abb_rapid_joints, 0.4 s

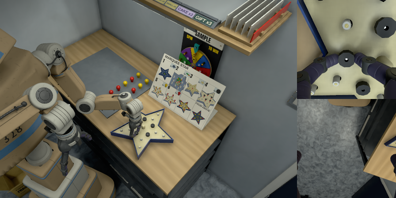R joints 128 -8 -99 78 -84 40 85, 346 -21 403, 0 0 -100, 0 100 0, 126, tips 0 -74 146, 0 74 147. L joints 20 -3 27 84 -49 -105 -73, 393 336 44, 1 0 -100, 12 99 0, 19, tips 0 18 145, 0 -17 146. Torso joints 666. Base. Camera 718 -253 1158, -25 58 -77, 91 41 1
T_ROB_R: MoveAbsJ [128.3,-8.1,-99.1,78.4,-83.9,39.8,85.5], vmax, fine, tool0;
T_ROB_R: g_MoveTo 126.1;
T_ROB_R: Set_thumb [0.0,-74.4,146.1];
T_ROB_R: Set_index [0.0,73.6,146.7];
T_ROB_L: MoveAbsJ [20.0,-2.9,26.6,83.7,-49.5,-104.9,-72.7], vmax, fine, tool0;
T_ROB_L: g_MoveTo 18.7;
T_ROB_L: Set_thumb [0.0,17.9,145.4];
T_ROB_L: Set_index [0.0,-17.4,145.9];
Set_torso [665.9];
Set_base [0.0,0.0,0.0];

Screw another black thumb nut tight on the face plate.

T_ROB_R: MoveAbsJ [128.3,-8.1,-99.1,78.3,-83.9,39.9,85.5], vmax, fine, tool0;
T_ROB_L: MoveAbsJ [24.3,-3.9,34.0,78.2,-69.3,-107.5,-108.5], vmax, fine, tool0;
T_ROB_L: g_MoveTo 3.9;
T_ROB_L: Set_thumb [0.0,12.6,143.9];
T_ROB_L: Set_index [0.0,-9.7,143.3];
Set_base [-0.1,0.2,0.0];
